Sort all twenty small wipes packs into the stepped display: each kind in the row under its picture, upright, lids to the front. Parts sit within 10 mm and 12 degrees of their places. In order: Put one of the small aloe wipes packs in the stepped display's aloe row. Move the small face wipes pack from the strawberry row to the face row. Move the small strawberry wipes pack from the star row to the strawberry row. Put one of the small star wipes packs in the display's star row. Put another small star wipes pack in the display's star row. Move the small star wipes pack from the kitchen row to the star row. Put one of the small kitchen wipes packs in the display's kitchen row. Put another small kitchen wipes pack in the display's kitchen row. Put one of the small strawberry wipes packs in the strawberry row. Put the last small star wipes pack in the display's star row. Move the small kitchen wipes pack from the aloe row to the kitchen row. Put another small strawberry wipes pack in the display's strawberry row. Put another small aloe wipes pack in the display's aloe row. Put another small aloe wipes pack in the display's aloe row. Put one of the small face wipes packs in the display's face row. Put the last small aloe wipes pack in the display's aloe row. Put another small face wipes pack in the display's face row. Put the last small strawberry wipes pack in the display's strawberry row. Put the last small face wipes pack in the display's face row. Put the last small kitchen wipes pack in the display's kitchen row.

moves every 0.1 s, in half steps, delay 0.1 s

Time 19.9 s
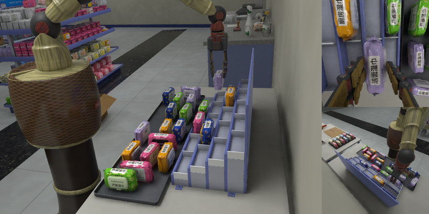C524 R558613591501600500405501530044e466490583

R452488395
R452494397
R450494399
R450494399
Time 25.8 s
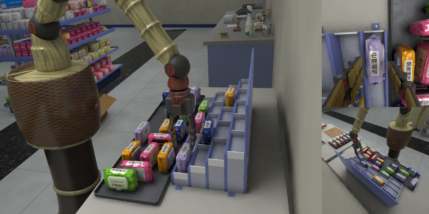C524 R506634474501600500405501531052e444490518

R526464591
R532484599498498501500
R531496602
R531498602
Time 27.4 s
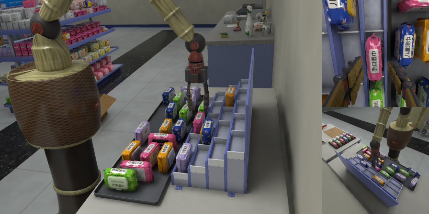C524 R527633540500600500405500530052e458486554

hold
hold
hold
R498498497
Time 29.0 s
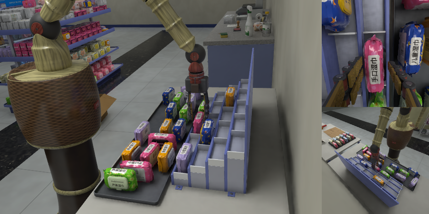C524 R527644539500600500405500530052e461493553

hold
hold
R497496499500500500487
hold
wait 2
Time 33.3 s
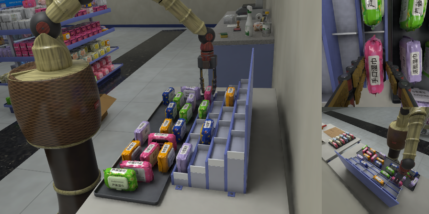C524 R548640606500600500405500531041e468502592

R496516498
hold
hold
hold
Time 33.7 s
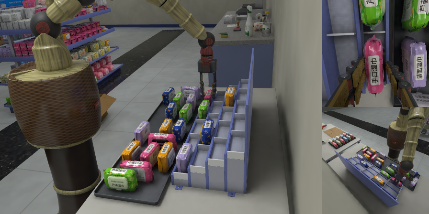C524 R548644605500600500405500531041e469505592

hold
R499498498500500500511
hold
R497496499
Re513504501
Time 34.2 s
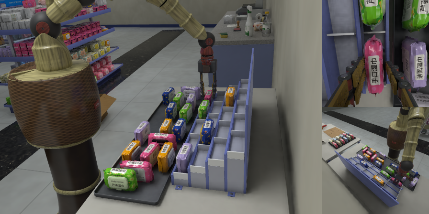C524 R548645605500600500405500531041e469506592

hold
hold
hold
hold
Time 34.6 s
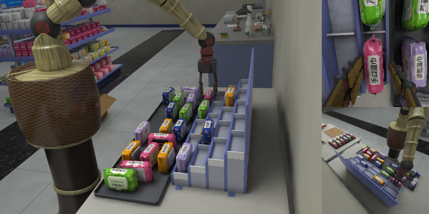C524 R548645606500600500405500531052e470505592

R496482498
R496460498
R496428498
R491404497
R466410489
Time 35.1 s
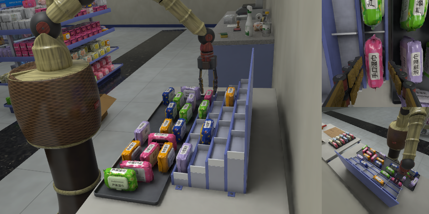C524 R548638606501600500405501531052e468500592

R430444480500498500500
R400486471
R391514468501496502500
R392530470
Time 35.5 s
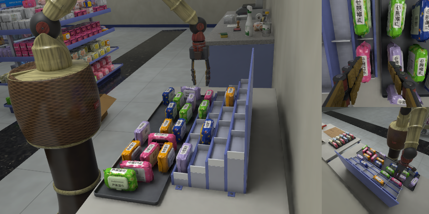C524 R536626602501600500405501530052e459484589

R392538470499496503500
R395538470498496501500
R394536469
R403530472500498500500
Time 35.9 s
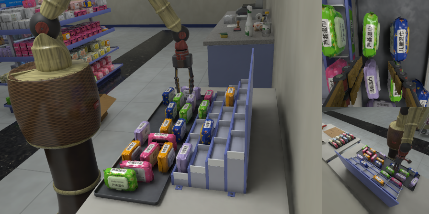C524 R514634596501600500404501527052e454478587

R419524478501496502500
R447516486
R475506493
hold
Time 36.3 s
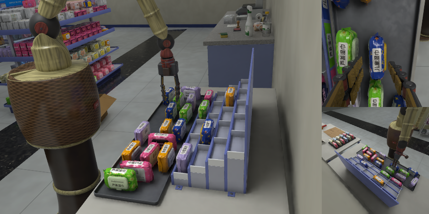C524 R498639591501600500403501525052e451476585

hold
hold
R494514499500502500500
R494530499500504500500
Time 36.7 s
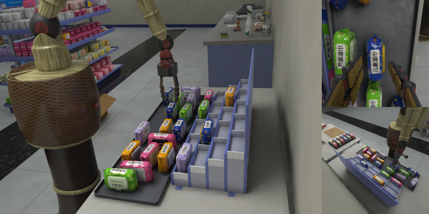C524 R498640591500600500403500525052e451476585

R494542499
R502538499
R497532499
R499522498
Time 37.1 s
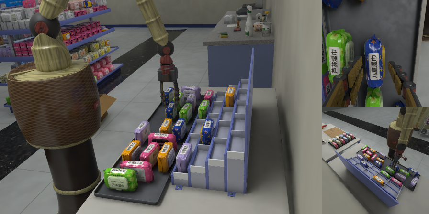C524 R497648591500600500404500527052e454483585

R496510498
hold
hold
hold
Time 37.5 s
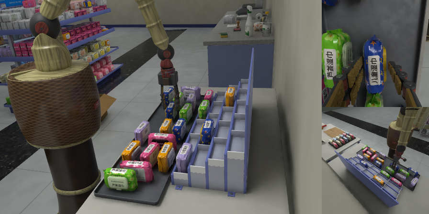C524 R497651591500600500404500527052e456485586

R499496498500500500489
hold
hold
R497498499
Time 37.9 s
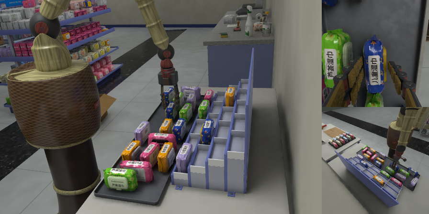C524 R497651591500600500404500527049e456485586

hold
hold
R497496499
R497488499500500500497
R497476499
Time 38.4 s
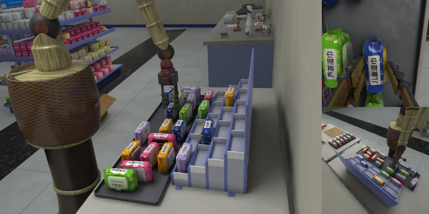C524 R497651591500600500404500527044e456485586

R499446498
R499420496
R505398487
R512396472500502500500
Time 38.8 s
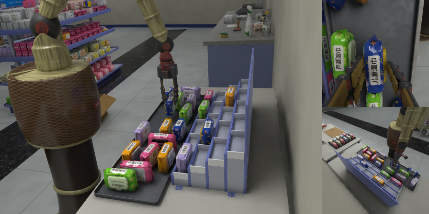C524 R497640591500600500404500527044e451478585

R527408448
R538426428
R548440414
R550450410500502500500
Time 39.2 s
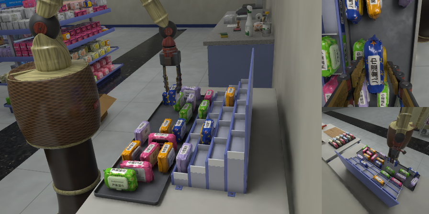C524 R503623580500600500404500528044e445467578

R549454408
R547454410
R549454408499502498500
R546460408
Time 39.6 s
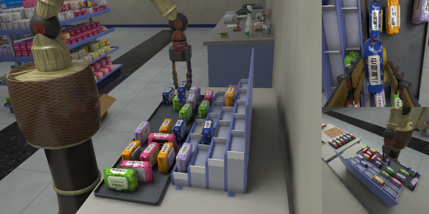C524 R516613559500600501404500529044e445465566

R548480407
R547508412498502501500
R534552433
R522580458499502498500
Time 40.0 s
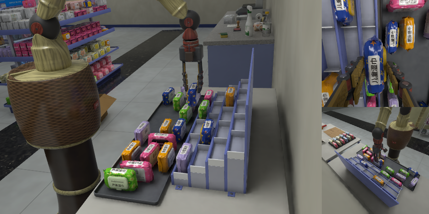C524 R524613543499600500405499530044e448469559

R508584480
R501562494
R496532501
hold
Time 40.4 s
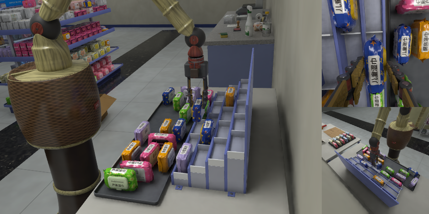C524 R527628539500600500405500531044e456481554

hold
hold
R500518500
R500538500
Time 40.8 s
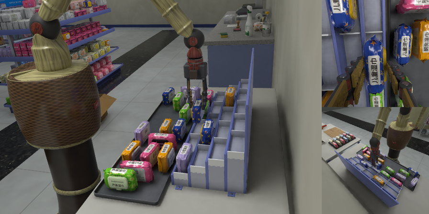C524 R527630539501600500405501531044e457483554

R497554499
R499554498
R497548499
R497536499
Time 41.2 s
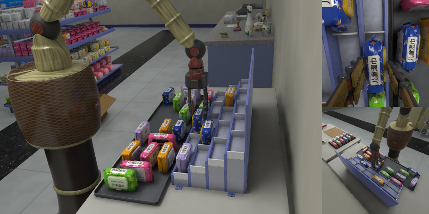C524 R527641539500600500405500531044e460489554

R497516499
hold
R497498499500500500507
R497496499
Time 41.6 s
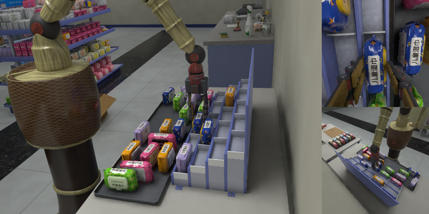C524 R527645539500600500405500531044e461493553

hold
hold
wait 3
R497498499500500500510
R497498499500500500508e512504497
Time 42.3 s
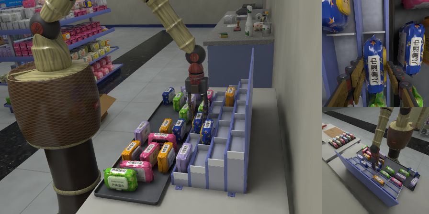C524 R527645539500600500405500531044e462493553

hold
hold
R497486499
R497468499
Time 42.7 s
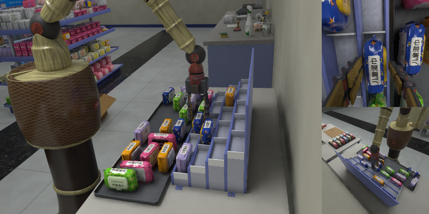C524 R527645539500600500405500531052e462493553

R496444501
R491424501
R475428505
R445458516500502500500
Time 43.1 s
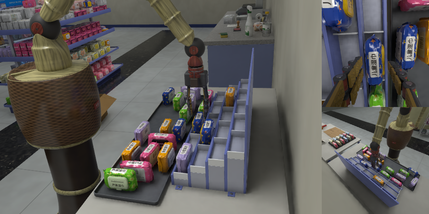C524 R526633539501600500405501531052e457482554

R424500523500504500500
R419530524500504500500
R431542520501504502500
R451542514501504502500
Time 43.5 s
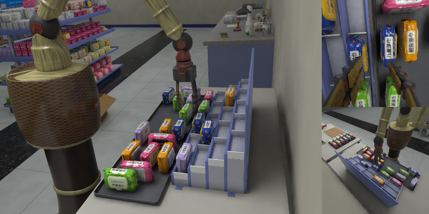C524 R514633543501600500405501532052e453478556

R473528506
R488512501
R494500499
hold
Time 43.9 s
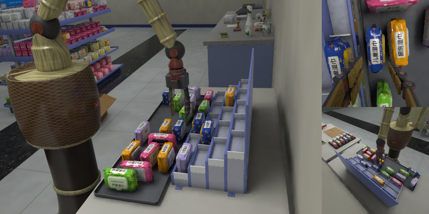C524 R507640545500600500406500534052e453480556

hold
hold
R499512498
R499526498500498500500
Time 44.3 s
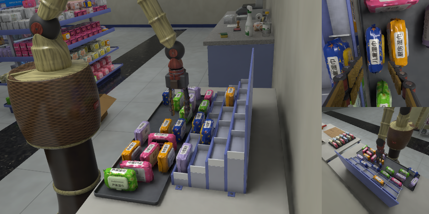C524 R507640545500600500406500534052e454481556

R497534499
R499526498
R497522499
R497520499
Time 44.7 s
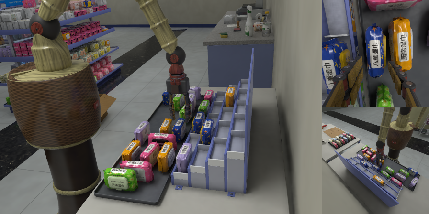C524 R507646545500600500406500533052e456485555

R497518499
R497516499
hold
R497502499
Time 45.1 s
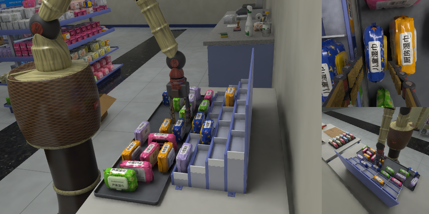C524 R507650545500600500406500533052e458489555

R499496498
hold
hold
hold
R497496499500500500489
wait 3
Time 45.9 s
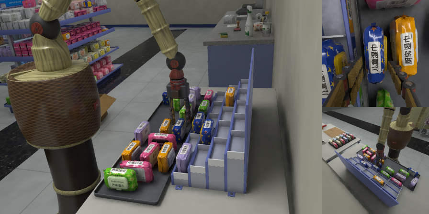C524 R507651545500600500406500533052e458489555

hold
hold
R499498498
hold
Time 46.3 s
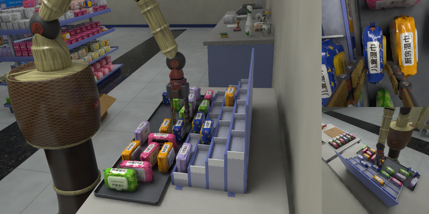C524 R507651545500600500406500533044e458489555

R499492498
R499484498
R499464498
R497436499
R499408498
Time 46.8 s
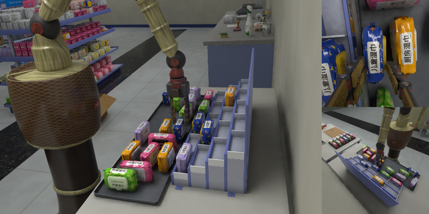C524 R507648545500600500406500533044e457487555

R503392498
R519394496
R542404493
R568416490500498500500
